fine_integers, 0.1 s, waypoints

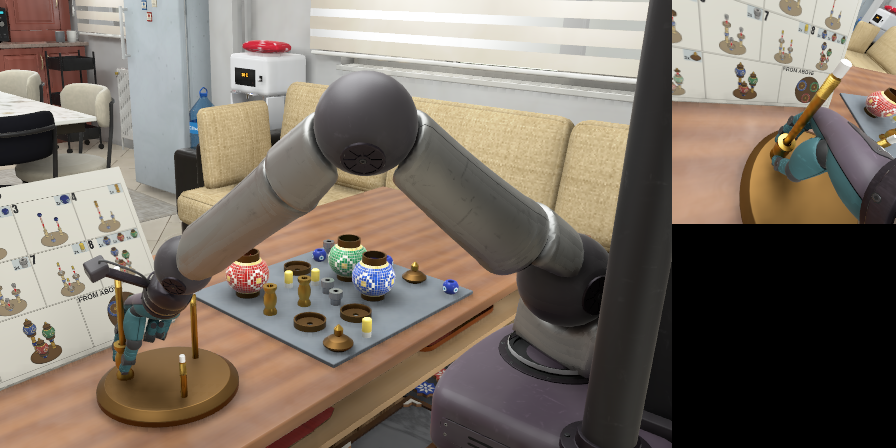R 594 287 49, 18 26 -95, 87 -49 3, 17, tips 15 31 124, 24 63 125, 6 64 125, -10 43 56, -22 42 51. Base. Camera -220 772 566, 61 -73 -31, -76 -65 2
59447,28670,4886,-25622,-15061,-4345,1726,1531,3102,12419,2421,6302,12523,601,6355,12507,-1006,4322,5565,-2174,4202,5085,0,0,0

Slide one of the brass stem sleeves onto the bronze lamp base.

59458,28730,4897,-25509,-14966,-4342,296,1570,3345,12386,2374,6057,12474,575,6249,12453,-1039,4269,5579,-2089,4115,5161,-8,13,-1
